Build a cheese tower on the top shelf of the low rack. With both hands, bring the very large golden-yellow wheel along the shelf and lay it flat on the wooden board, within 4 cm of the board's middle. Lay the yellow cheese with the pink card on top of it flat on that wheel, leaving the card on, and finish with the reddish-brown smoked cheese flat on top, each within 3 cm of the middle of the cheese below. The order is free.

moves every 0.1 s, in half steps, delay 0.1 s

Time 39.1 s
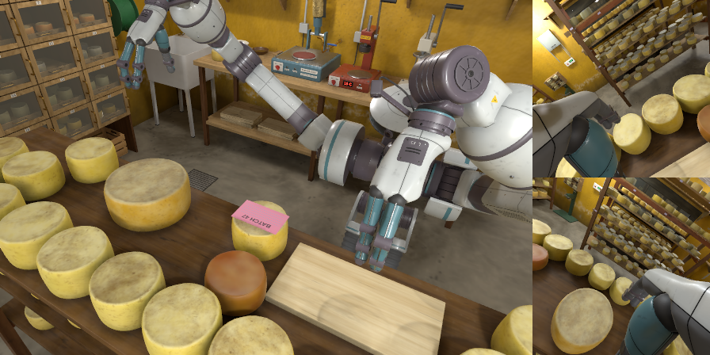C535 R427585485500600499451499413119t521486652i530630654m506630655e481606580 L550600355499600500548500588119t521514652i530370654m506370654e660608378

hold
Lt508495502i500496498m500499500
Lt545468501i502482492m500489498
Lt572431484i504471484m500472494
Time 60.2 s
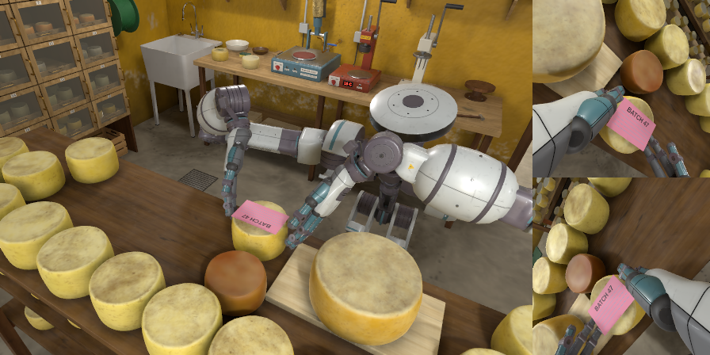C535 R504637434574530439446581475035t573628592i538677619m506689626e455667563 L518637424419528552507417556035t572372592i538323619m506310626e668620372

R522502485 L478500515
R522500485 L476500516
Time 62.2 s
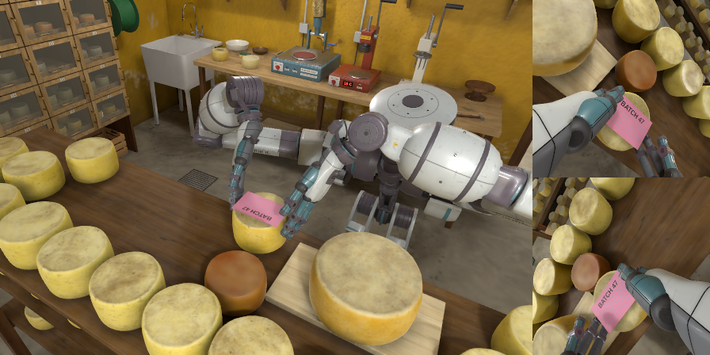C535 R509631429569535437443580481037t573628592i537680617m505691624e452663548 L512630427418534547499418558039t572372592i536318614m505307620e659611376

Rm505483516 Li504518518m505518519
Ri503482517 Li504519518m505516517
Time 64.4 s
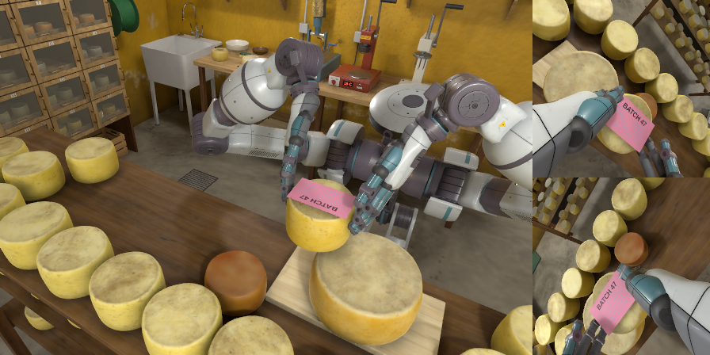C535 R541601402568537437441579483035t573628592i538677619m506689626e460638499 L545601399418535545498419558035t572372592i538322619m506311626e686614378

R603504426 L560502457e565564487
R594506435 L553506465
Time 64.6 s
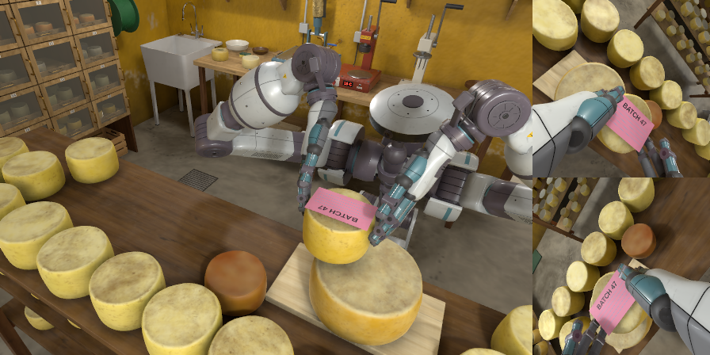C535 R550602395568537437441579483036t573628592i538678619m506689626e464635491 L554601392418535545498419558036t572372592i538322619m506310625e693618377

R583508444i501481518m504486514 L542508473
R569510456i501480518e516520454 L529510484i502519517m503515515
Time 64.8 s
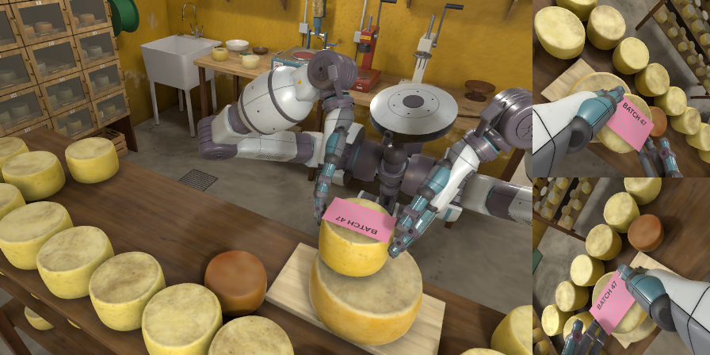C535 R557603389568537437441579483036t573628592i538678618m506690625e468633484 L562603386418535545498419558036t572372592i538322619m506310625e700622377

R556512464e510522466 L515512492
R545514473e502528477 L506512503m503516515
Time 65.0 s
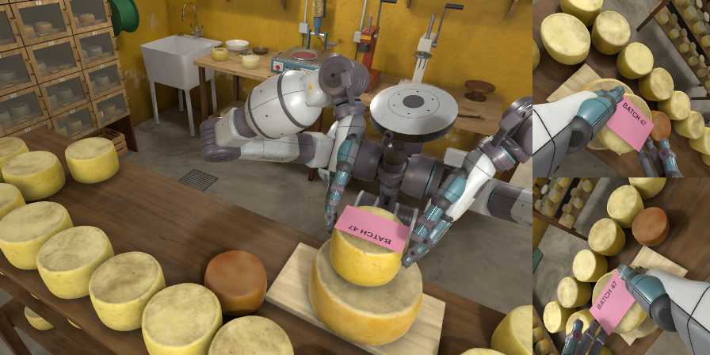C535 R562605385568537437441579483036t573628592i538678619m506690625e470632479 L566604382418535545498419558035t572372592i538322619m506310625e704625377

R538514481 L496512510
R532512486 L491512516i503519517
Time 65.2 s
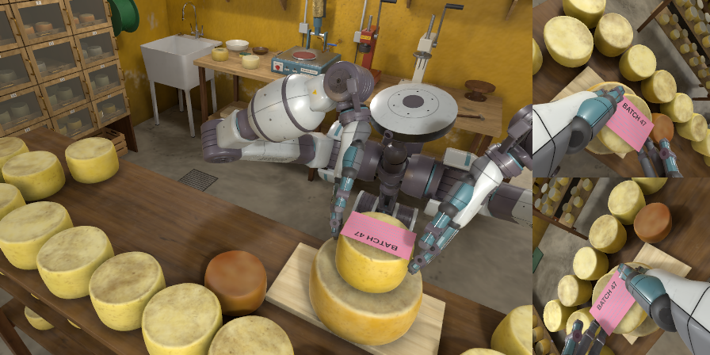C535 R564607383568537437441579482035t573628592i538678619m506689626e471632477 L569606380418535545497419558035t572372592i537323619m506310626e707627378

R529508489 L485508519
R525504491 L482502522
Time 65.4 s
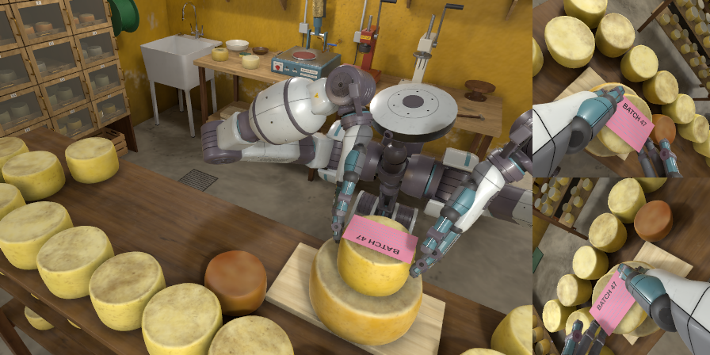C535 R565608383568537437441579482035t573628592i538677619m506689626e472633476 L569608380418535545497419558035t572372592i538323620m507311626e708629378

Ri500480518m504486514
Ri499480518 L481500520i502518516m502514514
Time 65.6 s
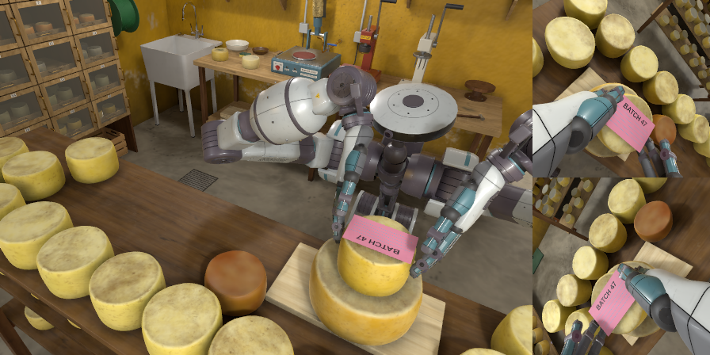C535 R565608383568537436441578482035t573628592i539677619m507689626e472633476 L570608380418535545497419559034t572372592i538323620m507311626e709629378

Rm503487513
R522500491 L484500517
R507498501 L497498509i501517516
